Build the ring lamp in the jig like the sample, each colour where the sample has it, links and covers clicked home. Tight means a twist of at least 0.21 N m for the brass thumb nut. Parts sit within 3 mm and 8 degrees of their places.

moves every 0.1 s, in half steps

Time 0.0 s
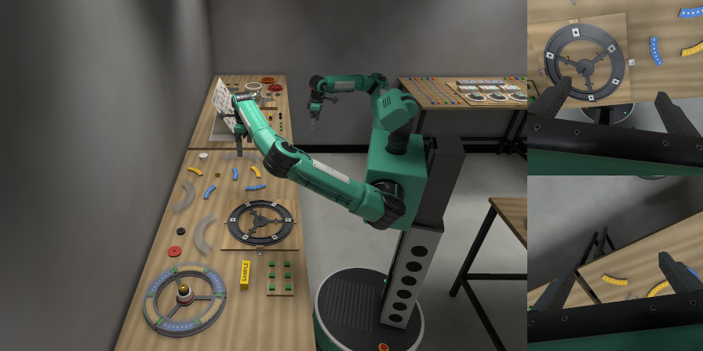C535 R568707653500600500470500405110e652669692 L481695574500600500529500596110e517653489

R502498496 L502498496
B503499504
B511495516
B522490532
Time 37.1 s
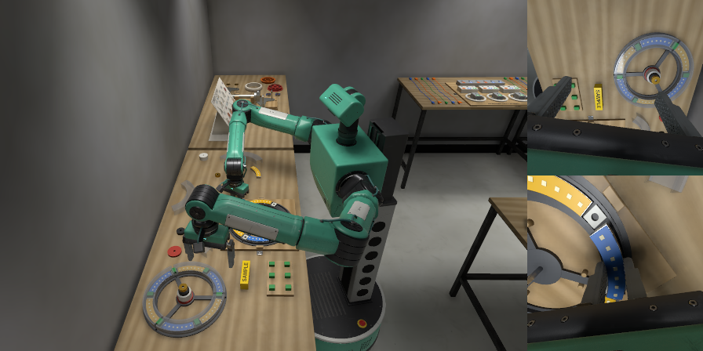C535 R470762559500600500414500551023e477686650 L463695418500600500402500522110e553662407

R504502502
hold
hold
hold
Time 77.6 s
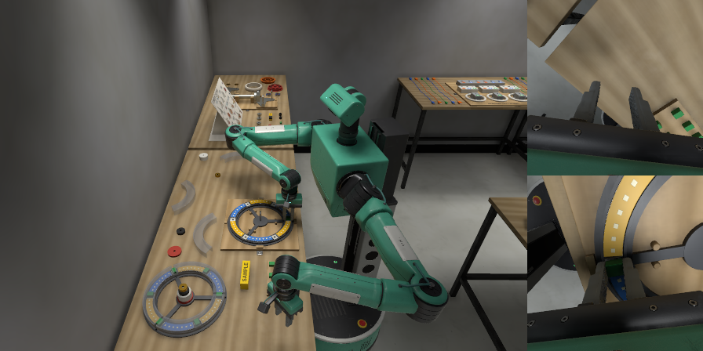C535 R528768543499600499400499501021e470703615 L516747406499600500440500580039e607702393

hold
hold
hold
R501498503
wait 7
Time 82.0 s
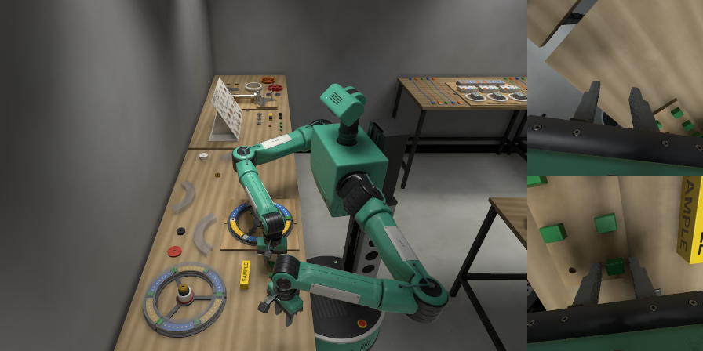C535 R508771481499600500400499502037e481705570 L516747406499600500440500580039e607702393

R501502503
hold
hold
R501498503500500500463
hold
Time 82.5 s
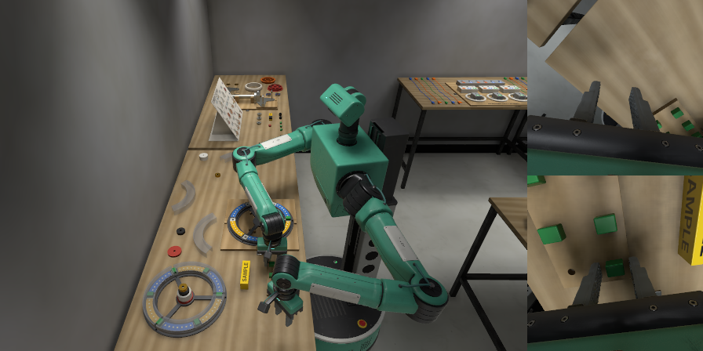C535 R508772481499600500400499502036e481705570 L516747406499600500440500580039e607702393

hold
hold
R501482503
R501456503
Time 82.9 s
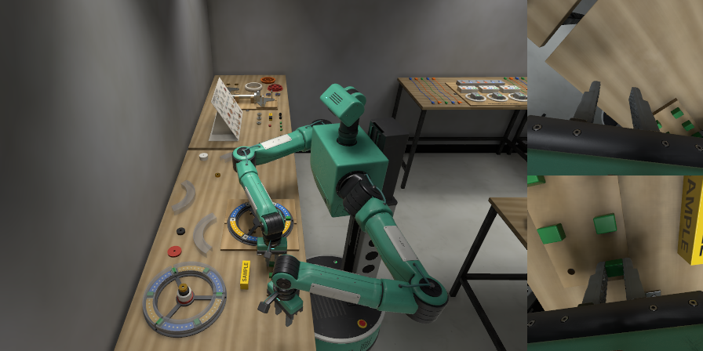C535 R508771481499600500400499502021e481705570 L516747406499600500440500580039e607702393

R500428511500504500500
R495410526500510500500
R485420553500520500500
R476450582500528500500
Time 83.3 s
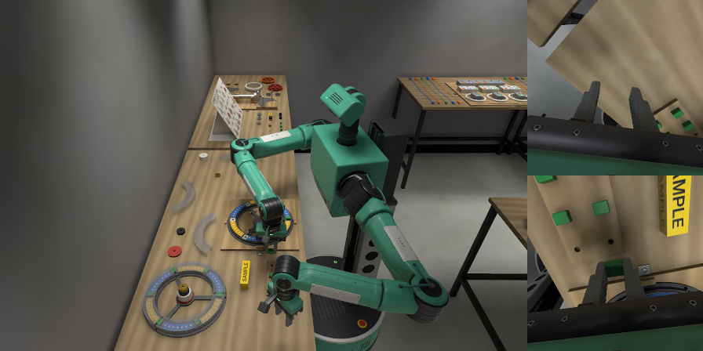C535 R507755486499600499400499509021e479696575 L516747406499600500440500580039e607702393

R469478602500534500500
R469492609501536498500
R468498611503538499500
R468500611503538499500
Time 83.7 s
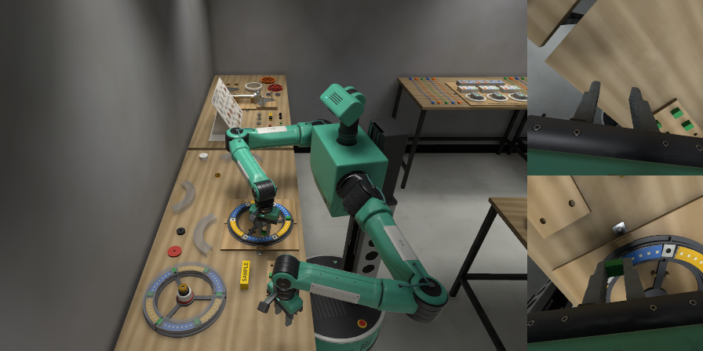C535 R501753508499600499406499534021e472694597 L516747406499600500440500580039e607702393

R468500611500538500500
R468500611500540500500
R468500611501540498500
R469498609503538499500
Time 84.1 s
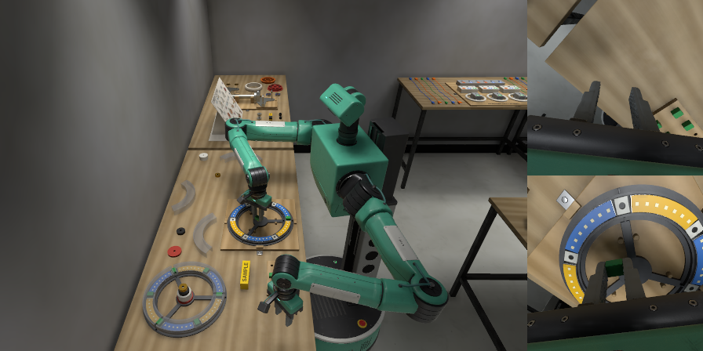C535 R494753530499600499419500559021e470694621 L516747406499600500440500580039e607702393

R469498609502538501500
R469498609502538501500
R469500609500536500500e527496615
R469500609500534500500
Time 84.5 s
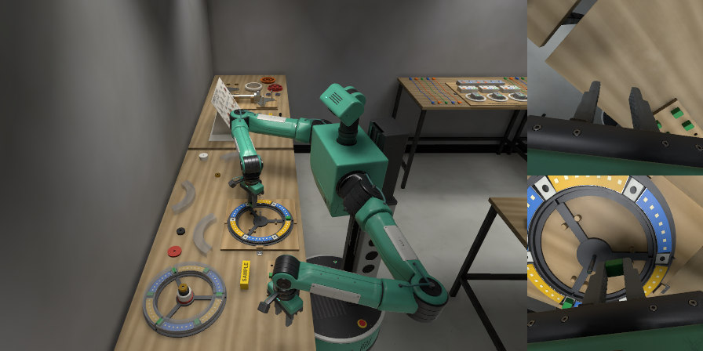C535 R487753553499600500438500578021e475694645 L516747406499600500440500580039e607702393

R470512601500528500500
R477536586501522498500
R484552561501512498500
R492552532502506501500
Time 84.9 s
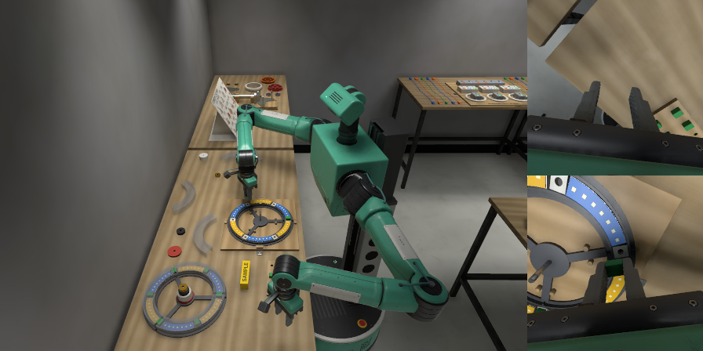C535 R482759570500600500451501587021e483698663 L516747406499600500440500580039e607702393

R499536508
R502518501
hold
hold
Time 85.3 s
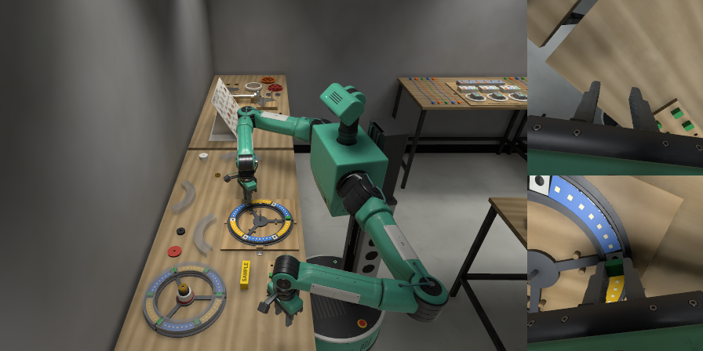C535 R482764571499600501452499588021e483700664 L516747406499600500440500580039e607702393

hold
R502504501498498499500
R502510501
R501516503
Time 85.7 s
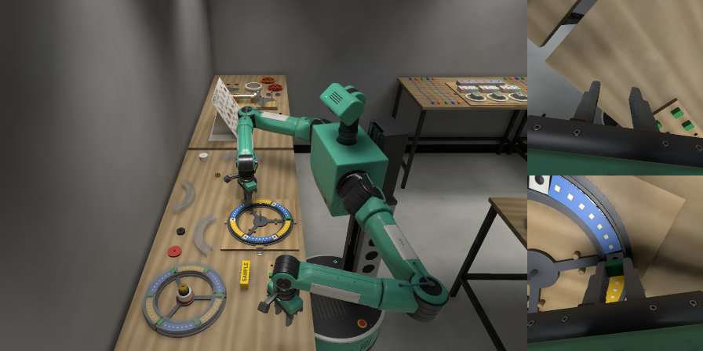C535 R482765571500600500451500587021e483701664 L516747406499600500440500580039e607702393

R501518503
R502518501
R502518501
R501518503
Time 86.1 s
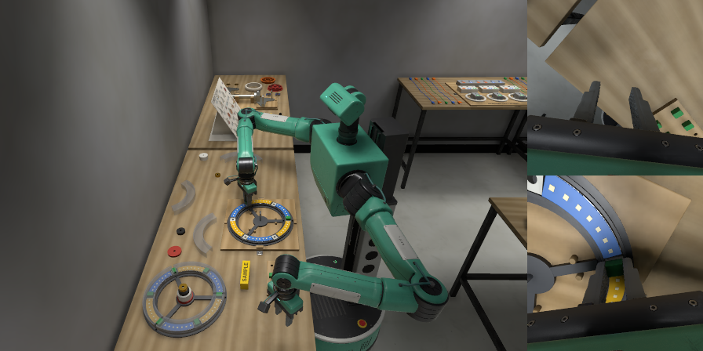C535 R482768571500600500451500587021e483703664 L516747406499600500440500580039e607702393

R501526503
hold
R502522501
R502510501e498496499
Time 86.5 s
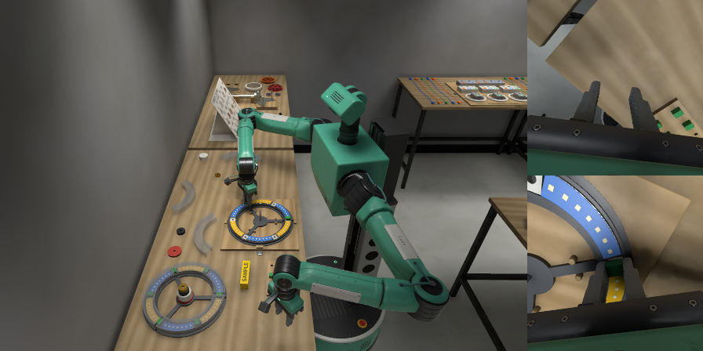C535 R482768571499600500451500587021e483703664 L516747406499600500440500580039e607702393

R502498501e499494502
R502496501e499496497
hold
R504494502
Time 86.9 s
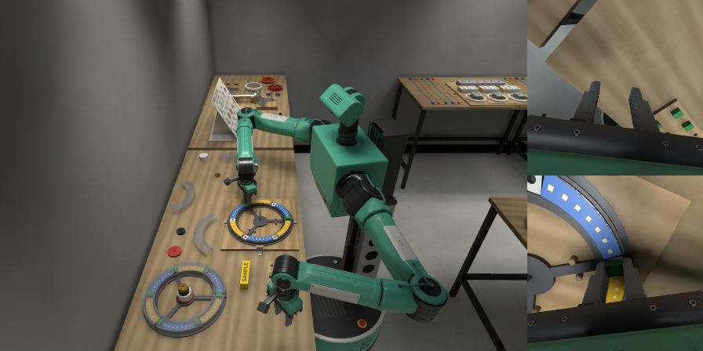C535 R482768571500600500451500587021e483702664 L515747406499600500440500580039e607703393

hold
hold
R501498503500500500500
hold
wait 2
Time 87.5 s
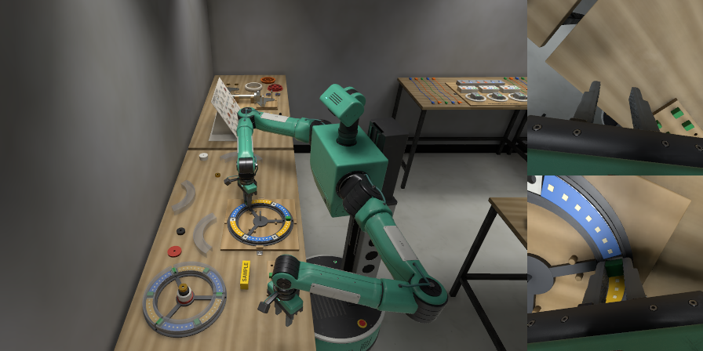C535 R482768571499600500451500587021e483702664 L516747406499600500440500580039e607703393

R502498501500500500516
hold
hold
hold
R503498503
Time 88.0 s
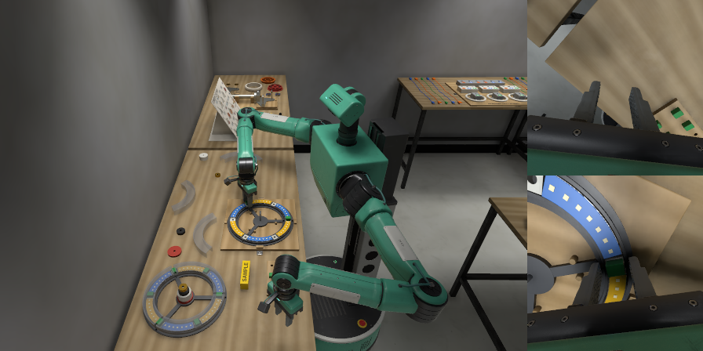C535 R482768571499600500451500587037e483702664 L516747406499600500440500580039e607703393

R499480506 L498502519500496500500
R495456511498500499500 L494508543500490500500
R482446531498492499500 L491516568500472500500
R463450558500484500500 L487520586500452500500
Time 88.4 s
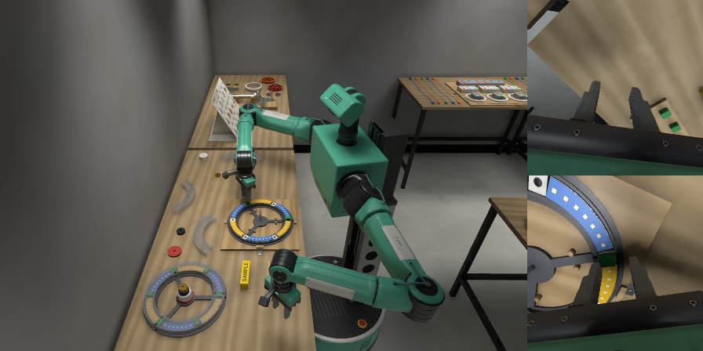C535 R479760575500600499448500585037e485699667 L514750416500600500429500571039e605701393

R449460578500474500500 L486522595500440500500
R446470585500466500500 L485524596500436500500
R444476585500462500500 L486524595502434501500
R444476585502462501500e544488553 L485524592502434501500
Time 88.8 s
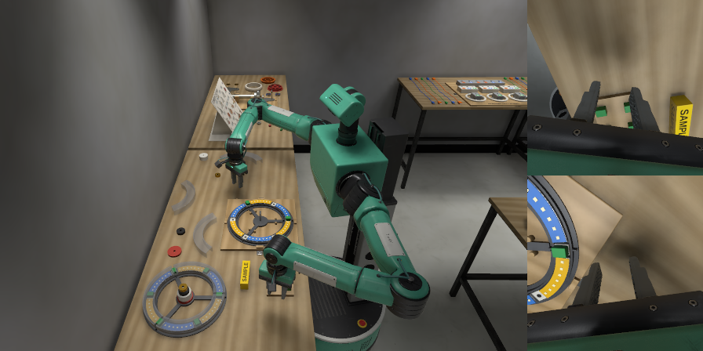C535 R468754592500600499429500571037e494696680 L511755435500600500405500532039e594696392

R444476585502462501500e540490547 L486524590502442501500e427464502
R444476585500462500500e539494540 L487524588502452501500e424466503
R445476583500464500500e536496536 L489520572501468503500e433472507
R449478580502468501500e531496529 L495520550500484500500e447486507
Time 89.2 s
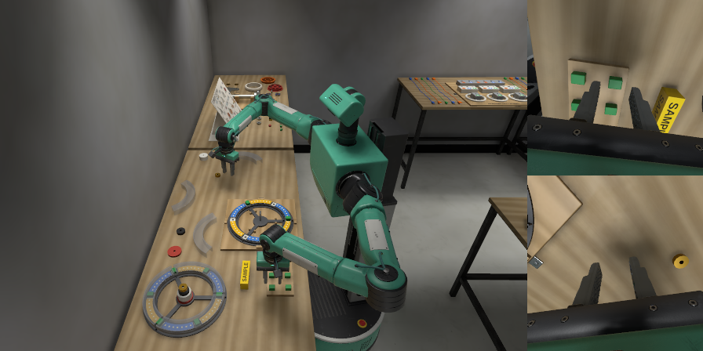C535 R456749610500600500413500550037e503695689 L508760452499600500400499503039e580690393

R460480565502478501500 L497510525
R470484548 L500504509
R483490528499496502500
hold
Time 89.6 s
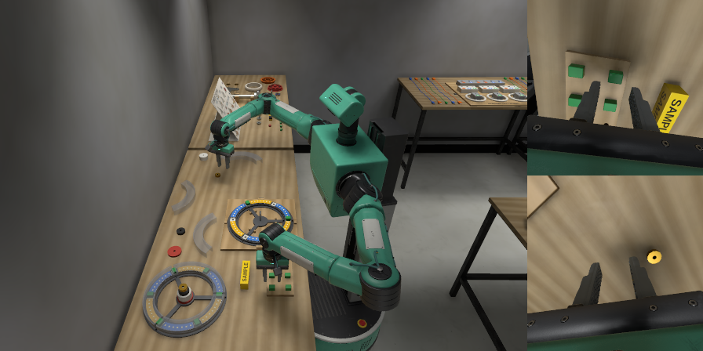C535 R451747619500600500410500543037e508694693 L508761454500600500400500502039e576689393

hold
hold
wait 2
R501500498
R502500496 L503498499
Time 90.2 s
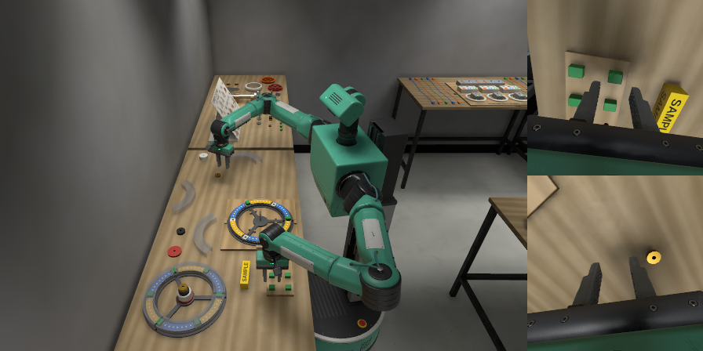C535 R451747619499600500410499543037e508694693 L508761454500600500400500502039e576689393

hold
hold
hold
L502518501
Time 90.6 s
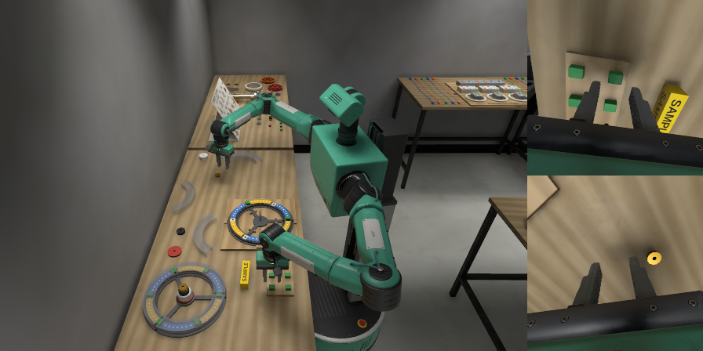C535 R451747618499600500410499543037e507694693 L508762453500600500400500502039e577689393

L501538498501498503500
L501544498
L501538498
L502528501
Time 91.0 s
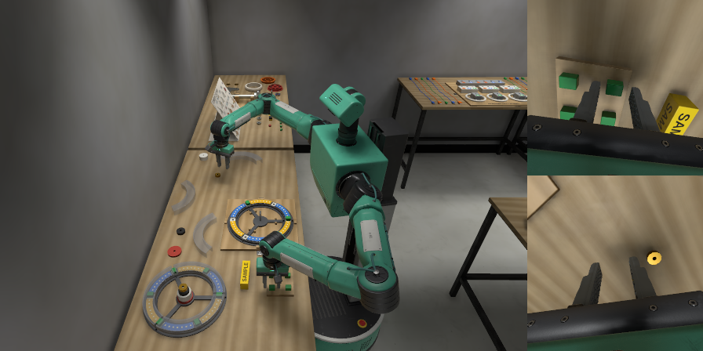C535 R451747618499600500410499543037e507694693 L508770453499600500400499501039e576692393

L504520502
L502510501
hold
R502498501
hold
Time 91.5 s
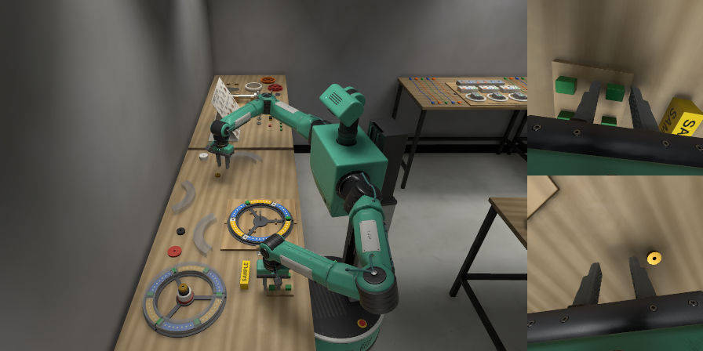C535 R451747618499600500410499543037e507694693 L508773453499600500400499501039e575692393

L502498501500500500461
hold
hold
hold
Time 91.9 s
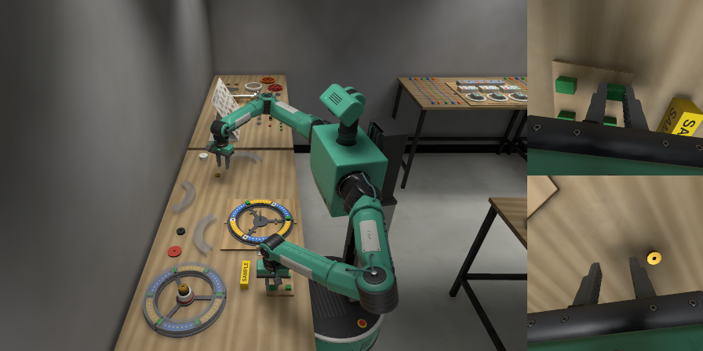C535 R451747618499600500410499543037e507694693 L508773453499600500400499501021e575692393

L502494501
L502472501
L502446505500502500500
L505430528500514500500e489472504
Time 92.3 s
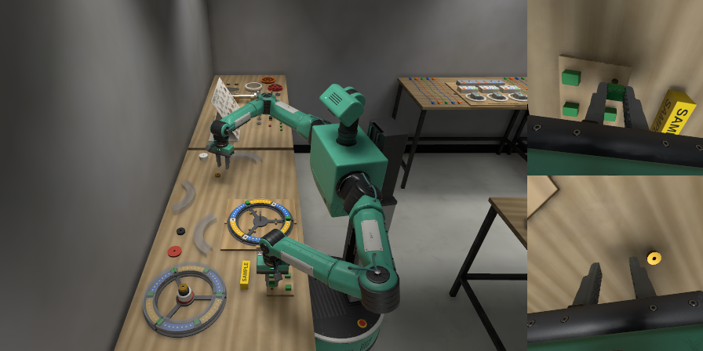C535 R451747618499600500410499543037e507694693 L508765454499600500400499503022e576691393

L505430557498528499500
L506454584498542499500
L507480602500552500500
L509496607501556498500
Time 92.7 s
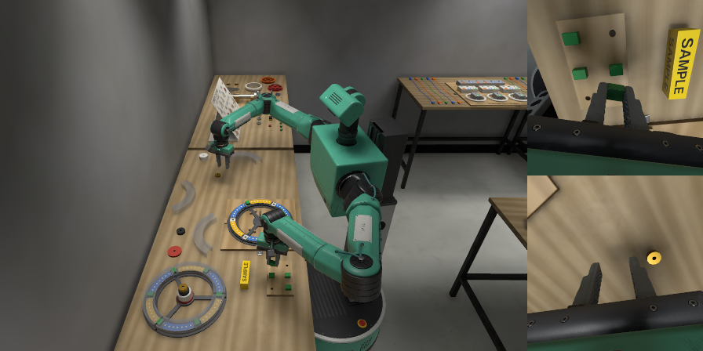C535 R451747618499600500410499543037e507694693 L509757472499600500406499534021e564684396

L509500607501558498500e387466546
L509500607502558501500e387466557
L510498610502558501500e388468564
L510498610500556500500
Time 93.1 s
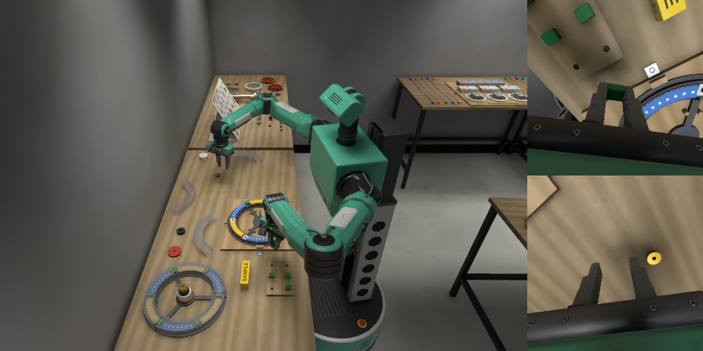C535 R451747618499600500410499543037e507694693 L511757494499600500428499569021e541677408

L509500607500554500500
L508508600503544499500
L507518591503532499500e411502581
L506530560502518501500
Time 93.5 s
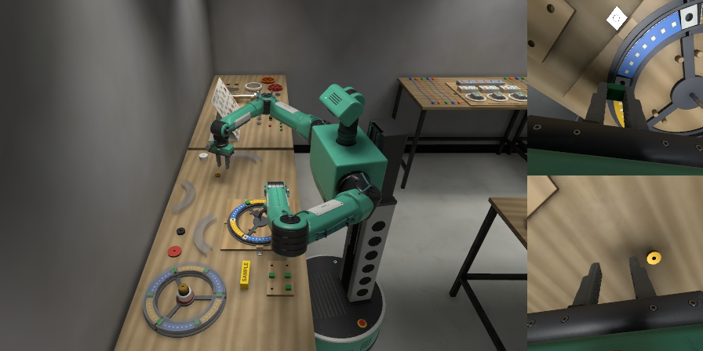C535 R451747619499600500410499543037e507695693 L512760515500600500451500587021e520675425

L505534528
L502524505
hold
L502500496500500500500
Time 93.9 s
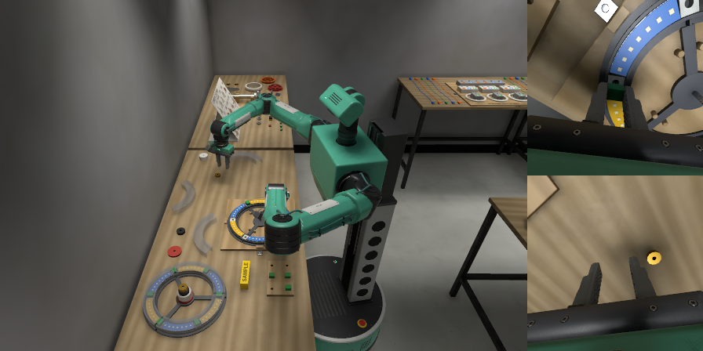C535 R451747618499600500410499543037e507694693 L512764517499600501452499587021e515678429

hold
hold
L501504498
L499512497498498499500
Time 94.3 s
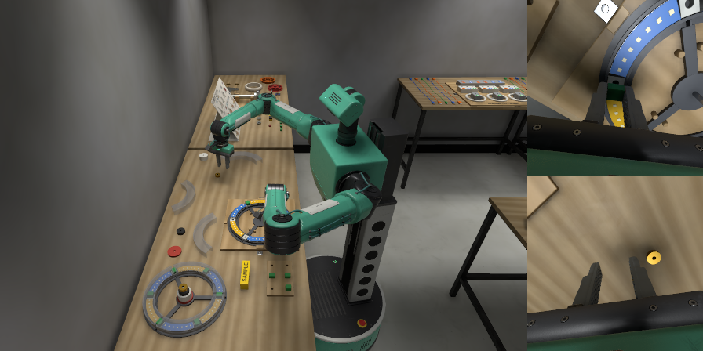C535 R451747619499600500410500543037e508694693 L512765516500600500452500588021e515678429

L498518499
L500520500
L503518499
L503518499
